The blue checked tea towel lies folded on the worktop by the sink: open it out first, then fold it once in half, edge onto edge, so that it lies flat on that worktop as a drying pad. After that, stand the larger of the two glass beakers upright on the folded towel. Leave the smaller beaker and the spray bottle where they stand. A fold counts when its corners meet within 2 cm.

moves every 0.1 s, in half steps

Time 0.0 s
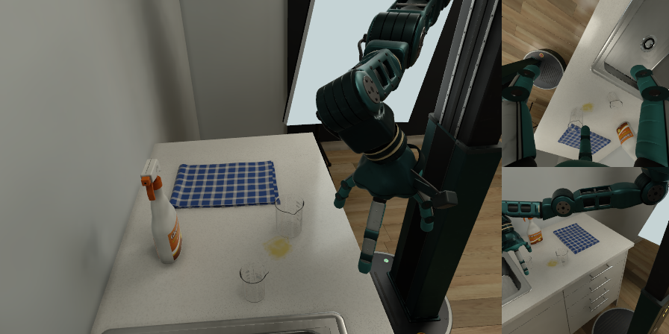C534 R547606363500600500400500493148t500416653i573542653m427542653e561546420

hold
R500500500502510499500t500506500i495497500m505497500
R498500501508524500500t500512500i490494500m510494500
R497502503510534499500t500511500i490494500m510494500e496500499
R497502505510536499500t500509500i491495500m509495500
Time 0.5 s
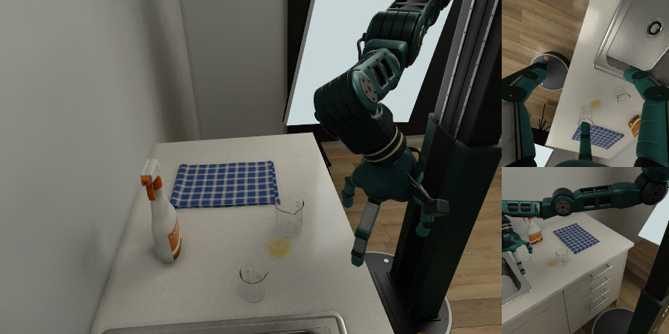C534 R546606364501600506401501512128t500427653i563536653m437536653e561545420

R493508517515534500500t500506500i491495500m509495500
R485514532521528500500t500505500i491495500m509495500
R480520542524526503500t500505500i497498500m503498500
R479520546528522508500t500507500i497498500m503498500
R481522546529520512500t500500501i495497500m505497500
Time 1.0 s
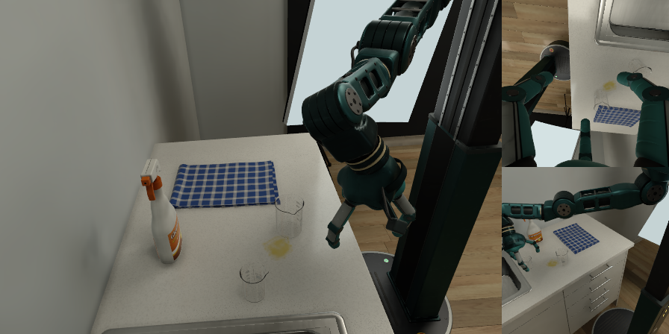C534 R542611374501596527407491536109t500437653i554531653m446531653e559549421

R480520544528516516500t500509501i482490499m518490499
R482522543527512521500t500501500i499500500m501500500
R485518538528508523500t500506499i496498500m504498500
R488518535527504525500t500499499i508505500m492505500
R489514531525500528500t500499499
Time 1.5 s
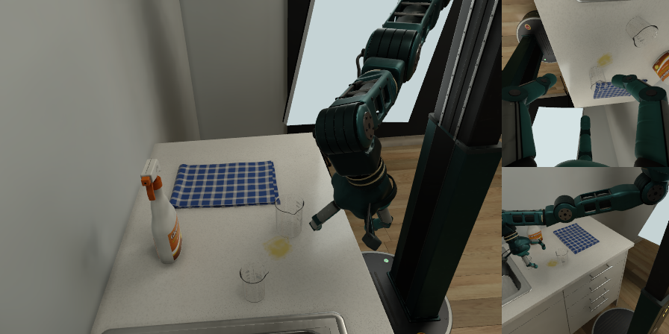C534 R537616386486585551415463538098t500441653i549528653m451528653e561553421

R491516530525496528500
R492512528525492528500
R491514526523490528500
R492514521522488529500
R494512521523486526500
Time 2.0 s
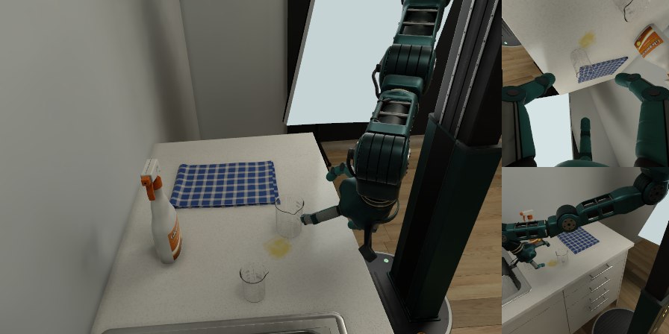C534 R534619393461565565427435520104t500439652i552530653m448530653e569560419

R496510520523484526500
R495510518522484525500
R495512518522484525500
R495510518522482523500e528534504
R495512518522480523500e530550508
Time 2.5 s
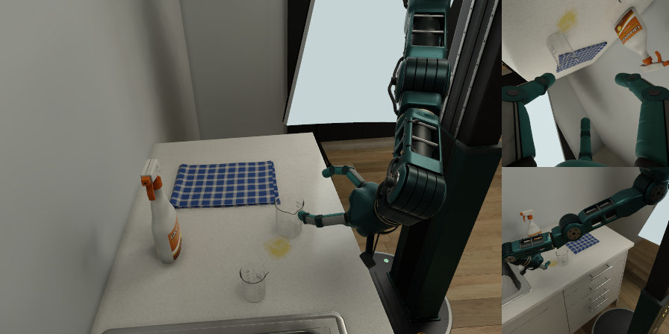C534 R531621398438539568443418494104t500439652i552530653m448530653e577566418

R495510518524480522500e528540508
R495508518524480522500e526534509
R495510518525480519500e525534513
R495510516525478519500e523538514
R495510516525480519500e522536518
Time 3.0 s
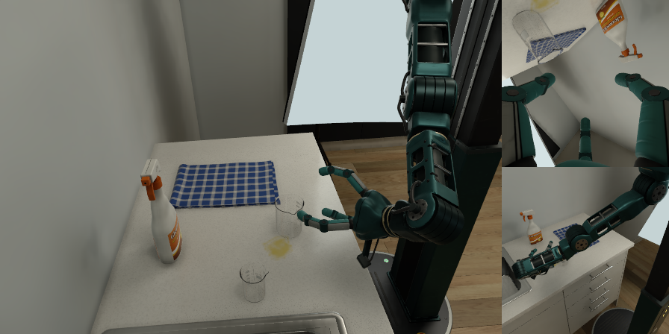C534 R529623403420510560464414465104t500439652i552530653m448530653e583576421

R495510518524480518500e518540517
R495510518526480517500e519538521
R495510518528480516500e517538522
R495510516528480516500e514536525
R495510516528480514500e512538526
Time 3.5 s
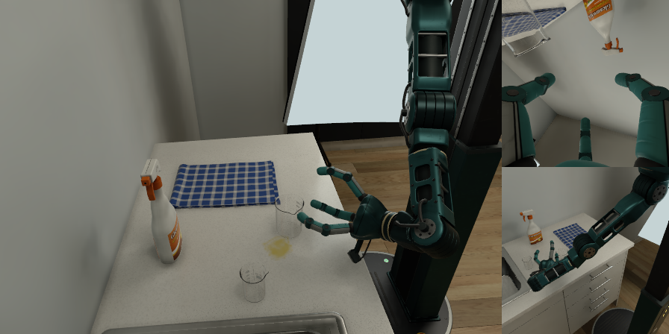C534 R527625407411483543486422439104t500439652i552530653m448530653e588587427

R495510516528482514500e511534528
R495508518528482516500e509536529
R495508518530482516500e508536531
R493508519531482513500e504536534
R493508517530484509500e507546548
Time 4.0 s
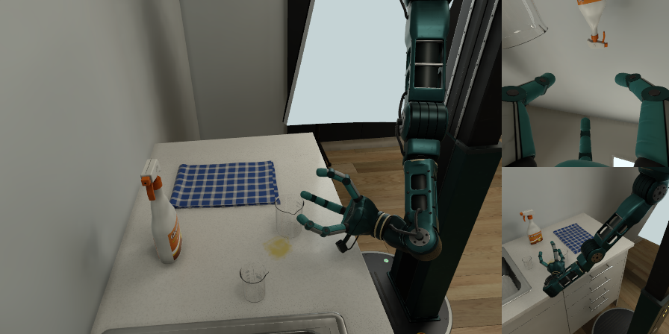C534 R526626411409462519507442419104t500439652i552530653m448530653e590596435

R494508514529484506500
R497504511529484497500
R500500508526484490500
R502498506526484483500
R501498504527484479500
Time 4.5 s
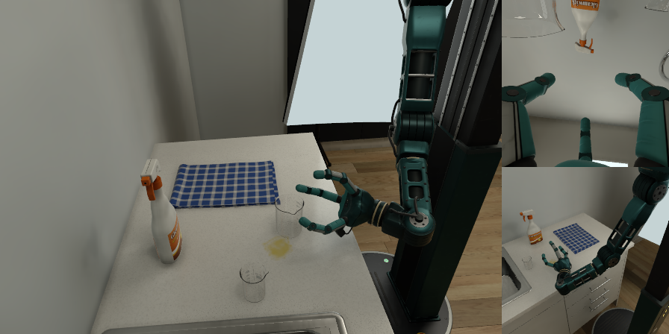C534 R525627412405468496517463409104t500439652i552530653m448530653e595611456

R501498504527484479500
R501498504525484480500
R499498503525484480500
R499498503525484478500
R499496503526484477500
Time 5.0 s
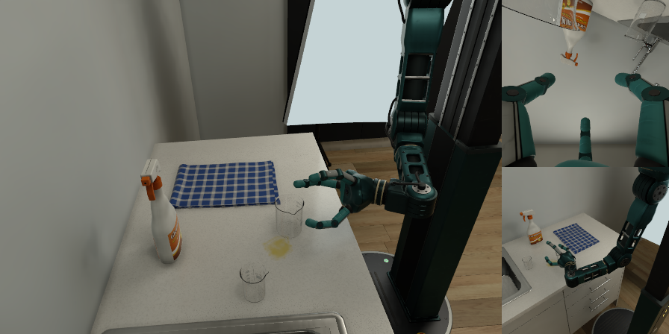C534 R525627413403489478524479405104t500439652i552530653m448530653e598618472

R499498503527484479500
R499498503525484480500
R499498503525484478500
R501498502526484477500
R498498501527484479500
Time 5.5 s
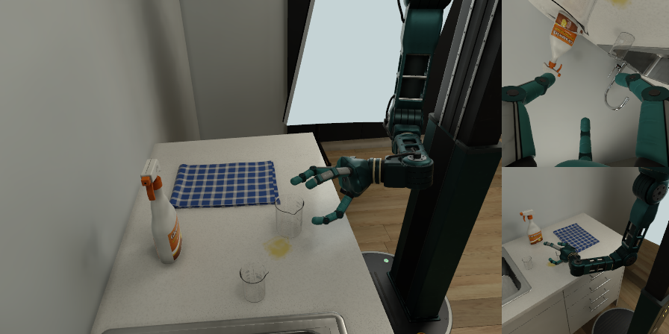C534 R525627413409519463538498407104t500439652i552530653m448530653e600620482

R498498501525484480500
R499498503525484478500
R499498503526484477500
R498498501526484477500
R498498501525486478500
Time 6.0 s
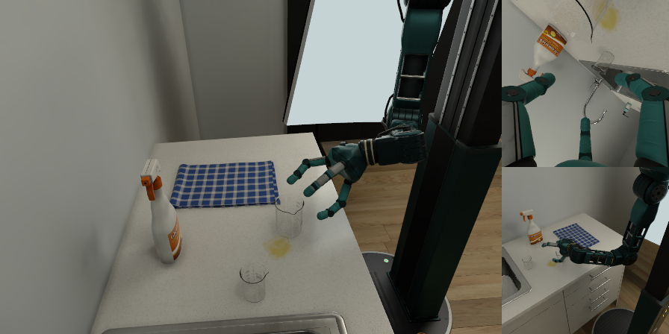C534 R525628413423547458552510415104t500439652i552530653m448530653e599620483

R498496501525486478500
R498496501526484477500
R497498499526484477500
R496500501527484479500
R496498501525484480500
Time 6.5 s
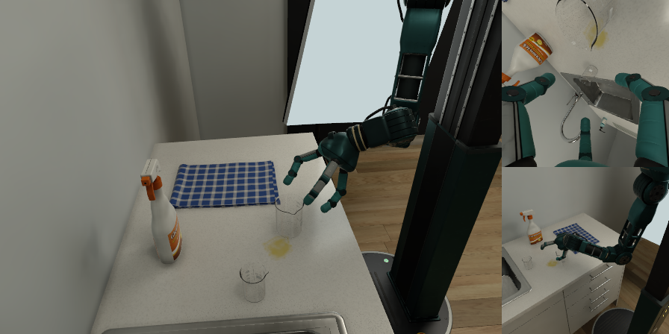C534 R525628413441571462567517427104t500439652i552530653m448530653e595619477

R497498499525486478500
R497498499526486475500
R497498499526484477500
R498498501526484477500
R498500501525486478500
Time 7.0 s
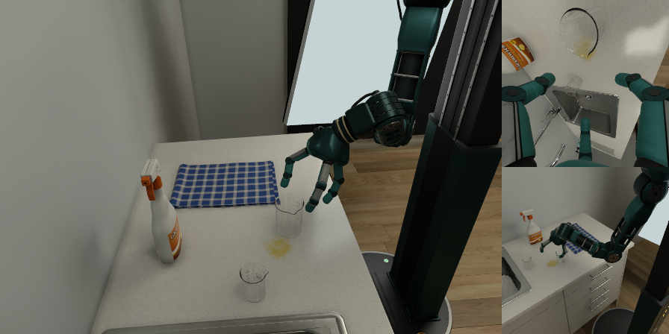C534 R525628413461588473579517441104t500439652i552530653m448530653e588615467

R497500499525486478500
R496500499526484477500
R496498499526484477500
R497500499525486478500
R498500501525486478500
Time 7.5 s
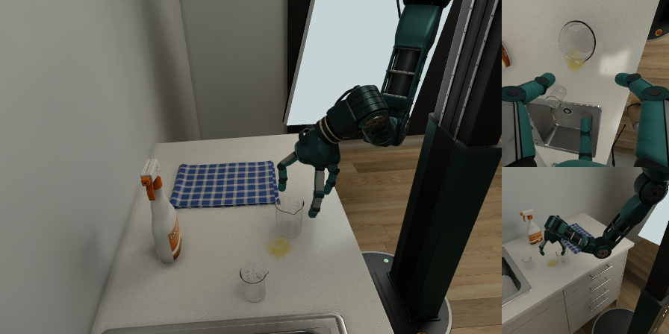C534 R525628414486599494590510458104t500439652i552530653m448530653e579609457

R489508520519492480500
R475522554507506483500
R467532575500516487500
R468530573499520490500
R477520549498516494500
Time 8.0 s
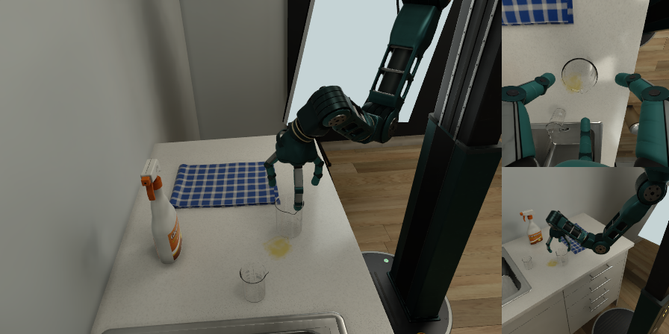C534 R518634429500600500587500450104t500439652i552530653m448530653e573609461

R492510521499508498500
hold
hold
hold
hold
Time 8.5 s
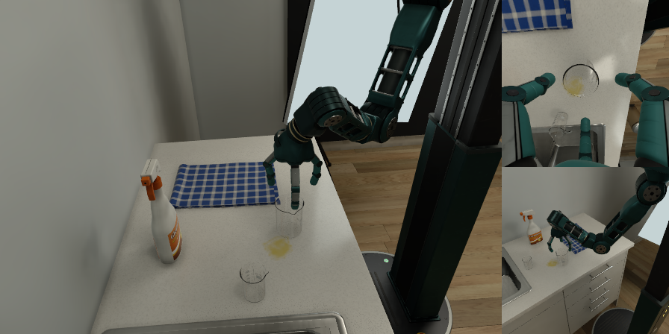C534 R518635430500600500586500448104t500439652i552530653m448530653e573609463

hold
R498498501
R498498501
hold
hold
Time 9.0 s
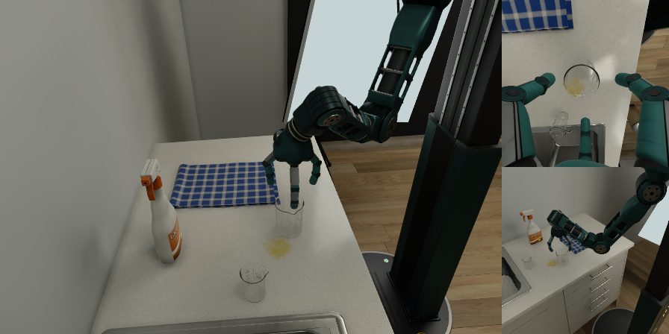C534 R518635430500600500586500448104t500439652i552530653m448530653e573609463

R491540505t500503500
R486576509t500510500i491495500m509495500
R490584507t500504500i499499500m501499500
R496572501t500504500i494497500m506497500
R500558500t500513499i483490498m517490498
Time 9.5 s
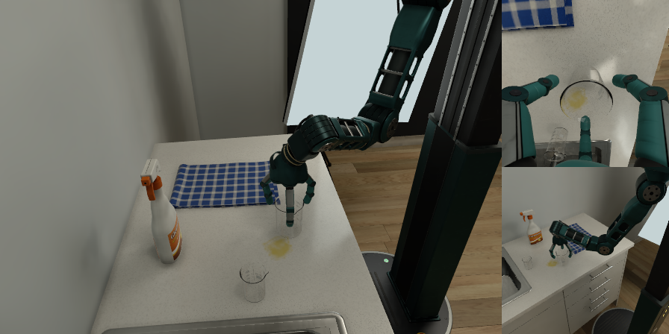C534 R515653431500600500586500448092t500446652i547527653m453527653e575612467

R502542499t500497500i498499500m502499500
R502522499t500495500i505503500m495503500
R500508500i510506500m490506500
hold
Ri502501500m498501500
Rt500503500i497498500m503498500
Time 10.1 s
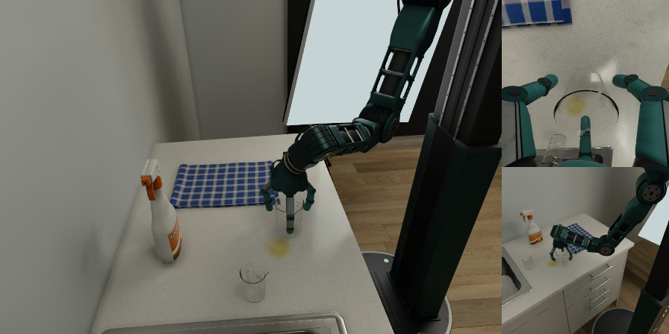C534 R515657431500600500586500448096t500444652i549528652m451528652e576612468

Rt500505500i495497500m505497500
Rt500505500
Rt500505500i496497500m504497500
Rt500505500i496497500m504497500
Rt500505500i496497500m504497500
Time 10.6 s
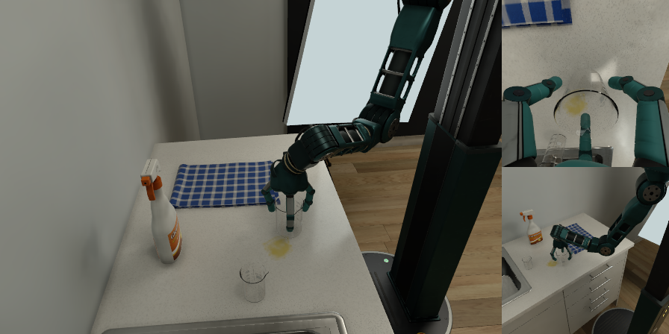C534 R515657431500600500586500448080t500451652i542524652m458524652e576612468

Rt500505500i496498500m504498500
Rt500505500i496498500m504498500
Rt500505500i496498500m504498500
Rt500505500i496498500m504498500
Rt500505500i496498500m504498500
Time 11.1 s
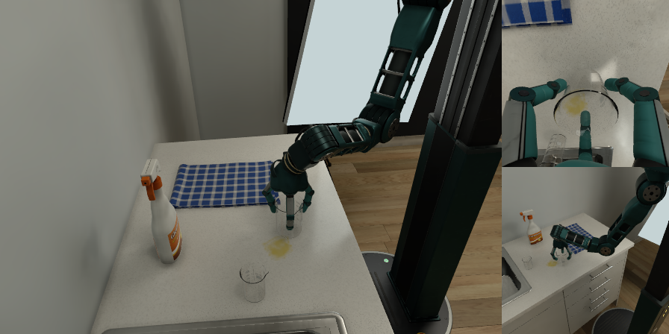C534 R515657431500600500586500448067t500459652i537521652m463521652e576612468

Rt500505500i496498500m504498500
Rt500503499i496498499m504498499
Rt500509498i487493497m513493497
Rt500516495i479488493m521488493
Rt500518495i477487492m523487492
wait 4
R502498499
hold
hold
hold
R502464487500498500500
R506434471500494500500
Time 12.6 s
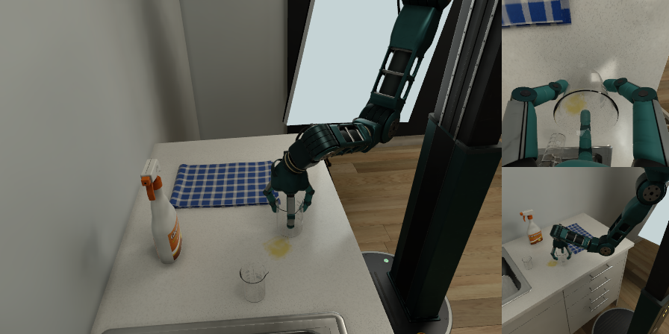C534 R516654430500600500586500449063t500461652i535520652m465520652e576612467

R511446442500490500500
R516476417500486500500
R517494407500484500500m520489493
R517498407500484500500
R517498407500484500500
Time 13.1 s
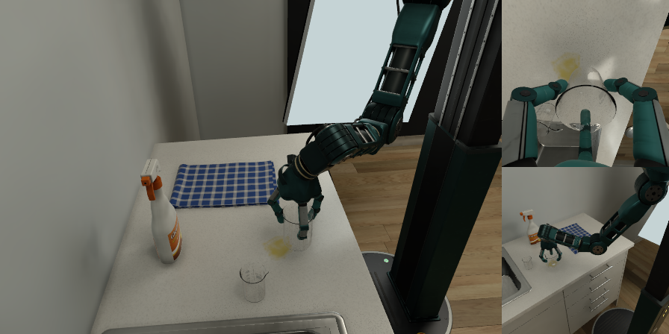C534 R520647409500600500592500460063t500460652i535520652m467519652e574605454

R517498407500482500500
R519500406497482499500
R518502411497484499500
R516514424498486501500
R511526440498490501500
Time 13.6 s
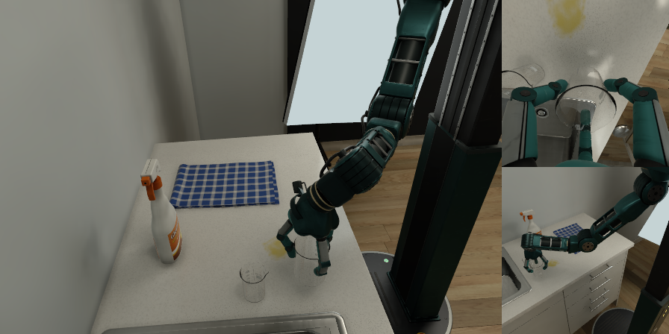C534 R525648385500600500597500475063t500460652i535520652m467519652e573593438

R506536467500494500500i478486492
R501536489i478486492
R501524502i478485492
Ri478485492
Ri478485492
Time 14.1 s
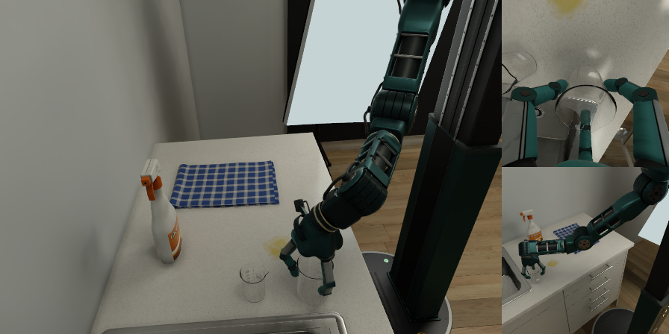C534 R525655380500600500597500478062t500460652i535520652m467519652e572589434

Ri478485492
Ri478485492
Ri479485492
R498504501i479485492
R498506501i479485492
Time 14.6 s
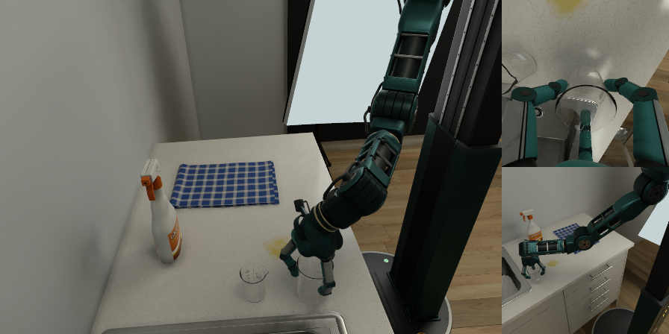C534 R525655380500600500597500478062t500460652i536521652m467519652e572589434

R500510500i479484492m519489494
R500514500i478484492
R498500501i479484493
Ri479484493
R497502499500500500500i479484492
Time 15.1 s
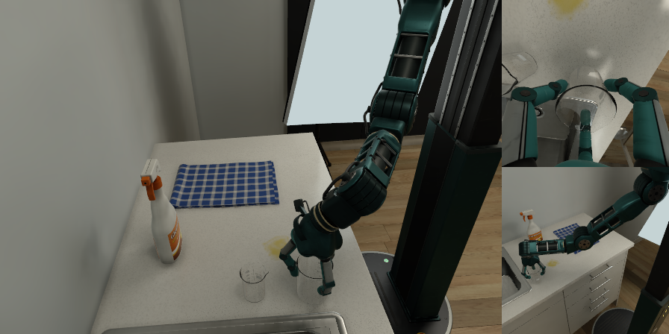C534 R525655380500600500597500478063t500460652i536521652m467519652e572589434

Ri478483492
Ri478483492
Ri479483492
Rt500512497i486489496m513493497
Rt500503499i496497499m503498499
R500502500t500499500i501500500m499500500
Rt500499500i501501500m499501500
Rt500498500i501501500m498501500
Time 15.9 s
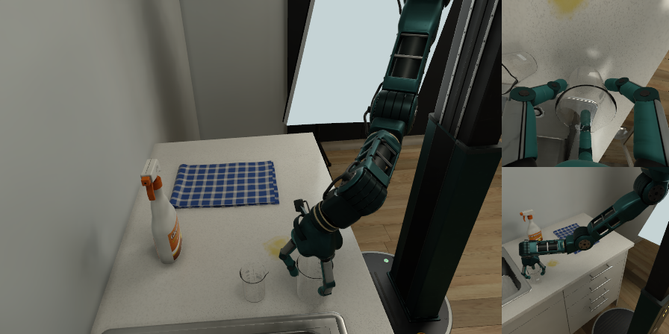C534 R525655380500600500597500478066t500458652i537522652m465520652e572589435

Rt500498500i502501500m498501500
Rt500493500i506503500m493504500
Rt500488500i510506500m489506500
Rt500487500i511507500m487508500
Rt500491500
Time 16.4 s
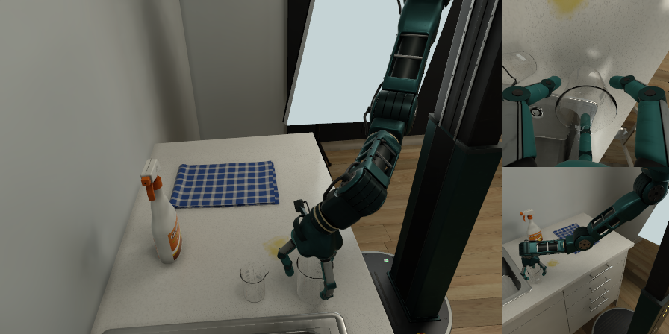C534 R525655380500600500597500478088t500447652i546527652m455526652e572589435

Rm495503500
hold
Rt500499500
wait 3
R500454500t500497500i503502500m497502500
R499410503t500494500i505503500m495503500
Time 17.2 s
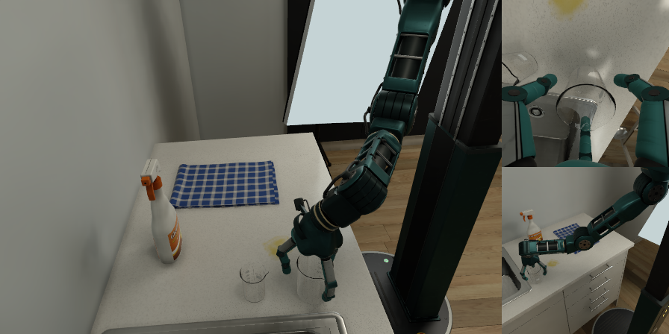C534 R525654380500600500597500478098t500442652i550529652m451529652e573590435

R490408522t500495500
R479428546
R463460570502498499500
R452488588502496499500
R449502598
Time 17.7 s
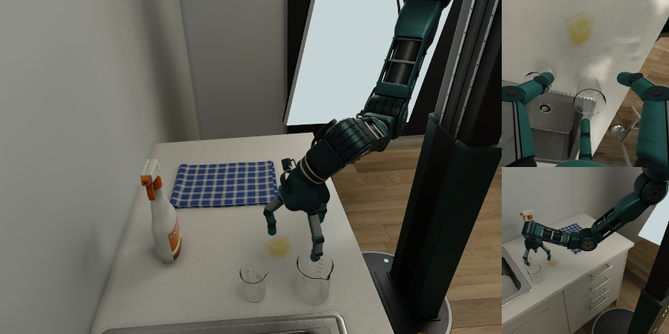C534 R518636394500600500598500479109t500437652i555532652m446531652e570596444

R449504598500498500500
R448508596500496500500
R449514593
R449520591
R449526591
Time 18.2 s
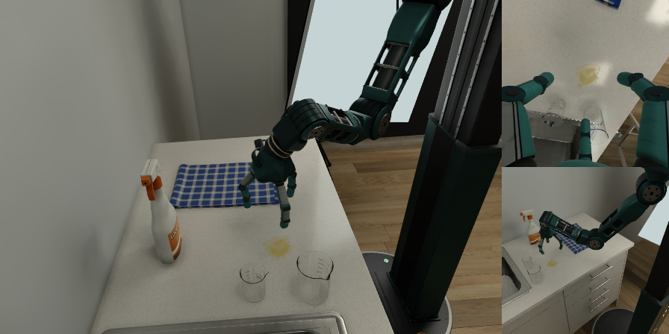C534 R504639420500600500598500481109t500437652i555532652m446531652e566604459

R449528591500498500500
R449526591
R451526591
R451528591
R451528591
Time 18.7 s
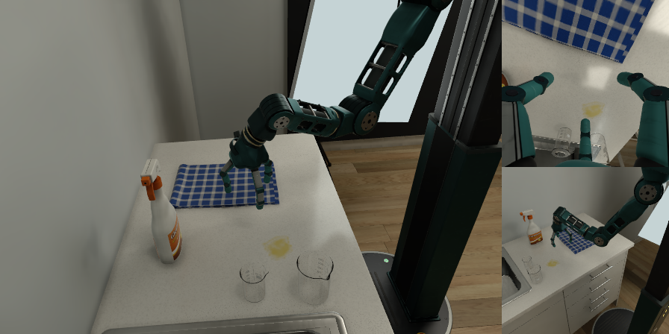C534 R490647445501600500598499482109t500437652i555532652m446531652e563608472

R448528589501498502500
R448528589
R449526591
R451526591500498500500
R451526586
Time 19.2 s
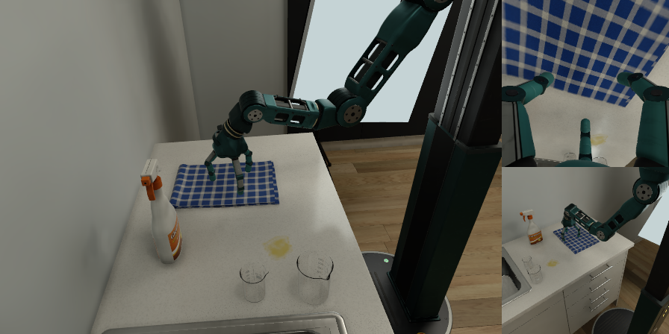C534 R476654470501600500599499484109t500437652i555532652m446531652e556606483

R457528578
R466530565
R477538541
R489542518
R497526505
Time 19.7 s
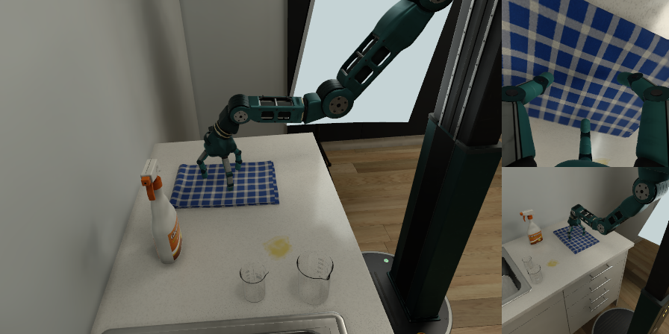C534 R468663484501600499599499484109t500437652i555532652m446531652e550603488

hold
hold
R500500500
hold
hold
R500504500
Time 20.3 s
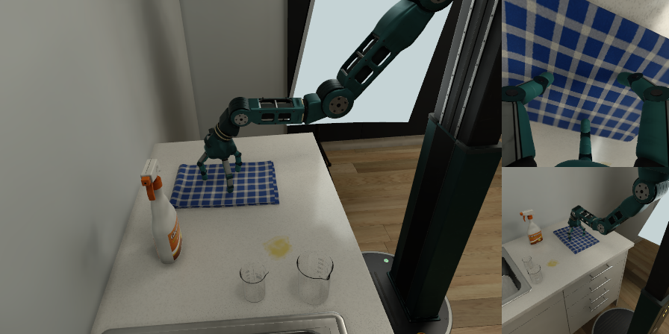C534 R468665485500600500599500484109t500437652i555532652m446531652e551603489

R500510500
R500512500
R500510500
R500510500
R500512500
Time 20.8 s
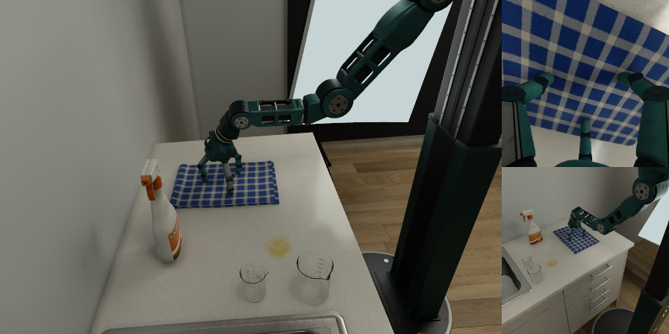C534 R468667485500600500599500484109t500437652i555532652m446531652e550603488

R500500500
Rm499500501
hold
hold
hold
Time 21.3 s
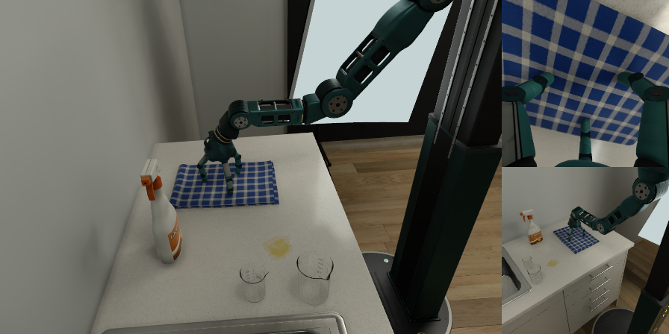C534 R467667485500600500599500484110t500437652i555532652m445532653e550603489

hold
Ri499500501
hold
R502502499
R502504499
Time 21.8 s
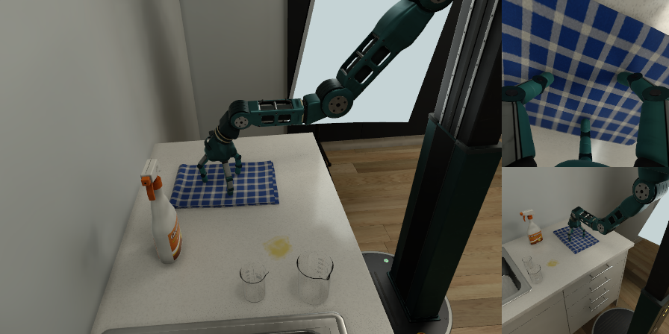C534 R468667485500600500599500484110t500437652i555532653m445532653e550603489

R506504500500512500500m500500499
R515502500500526500500
R519504500501534502500
R519504500500538500500
R521504500500538500500
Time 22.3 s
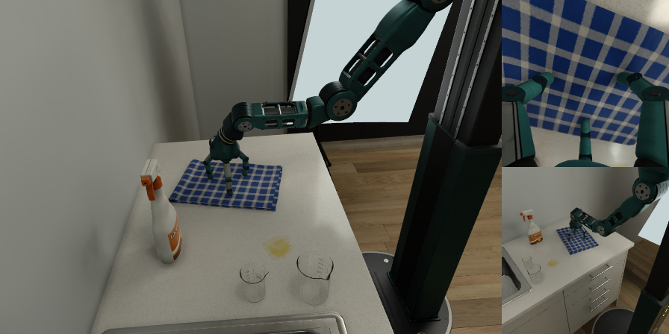C534 R471667485500600500591500459109t500437652i554531653m445532652e552604487

R521504500500538500500
R521504500500538500500i501500499
R519504500500536500500m500500501
R519504500500536500500
R519504500500538500500
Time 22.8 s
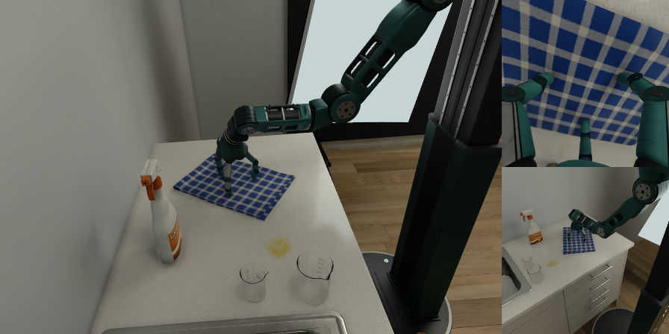C534 R477667485500600500572500431110t500437652i554531652m444532652e554605485

R520504502500538500500
R520504502500538500500
R519504500500538500500
R521504500502536499500i502501500
R521504502502536499500i502501501m502499500
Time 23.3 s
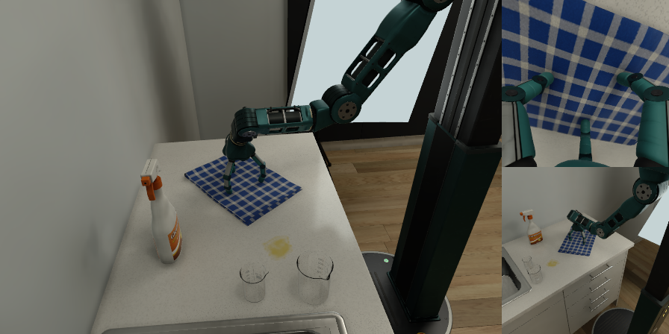C534 R481667485499600500548500412110t500437652i554531652m444532653e554605484

R520504502499538498500
R519504500499538498500i502501501
R519504500500538500500
R519504500502538499500
R521504500502538499500i502501500
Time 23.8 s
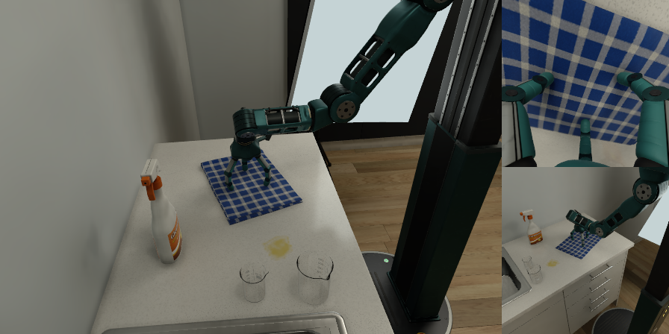C534 R487667486500600500512500401110t500437652i555532653m445532652e553604483

R521504500500536500500
R521504500500536500500
R520504502500538500500i502501500
R520504502500536500500
R513504500502524499500m501499501
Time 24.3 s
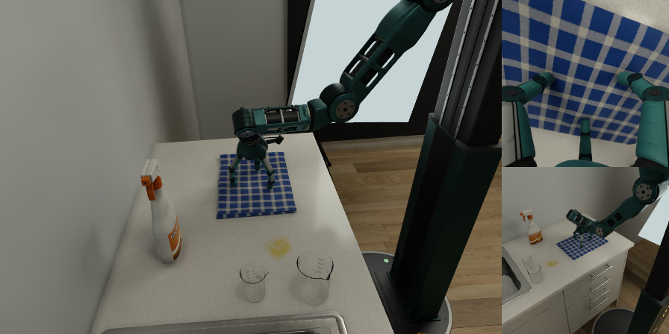C534 R492667486500600500480499402109t500437652i555532653m445532652e553604483

R506504500502512499500
hold
hold
R503494497500494500500t500502500i501500500m501499500
R505482494500486500500t500507500i495497500m505497500
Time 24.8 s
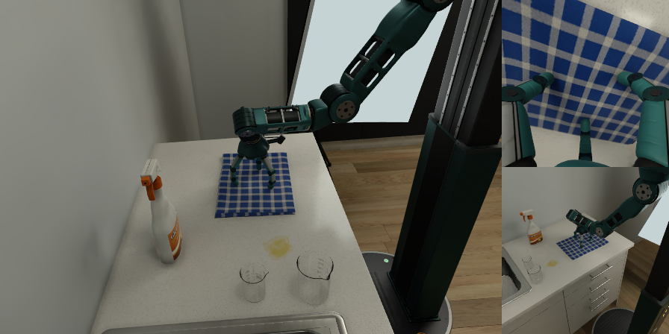C534 R493666486500600500481500402109t500438652i555532653m446531653e553604483

R504474492500484500500t500512500i490494499m509495499
R504472492500484500500i490494500m509495500
R510482486500482500500t500507500i490494500m510494500
R517490480500482500500i489494500m510494500
R518494478501484502500t500503500i490494500m510494500
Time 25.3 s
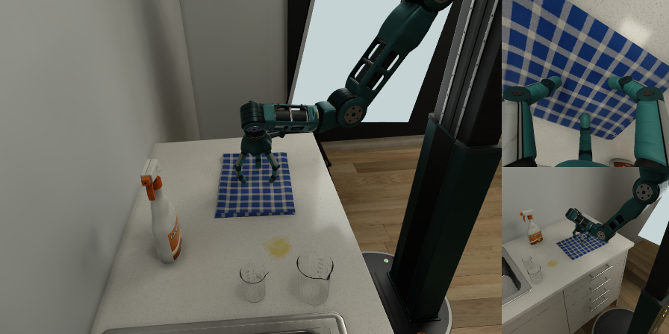C534 R495661482499600500497500400078t500450652i540523652m460523653e558607482

R518496476500484500500t500507500i490494500m511494500
R520498471500482500500t500512500i490494500m511494500
R525500465500482500500t500512500i490494500m511494500
R527502464500482500500t500512500i495497500m505497500
R527502464500482500500t500511500i496497500m505497500
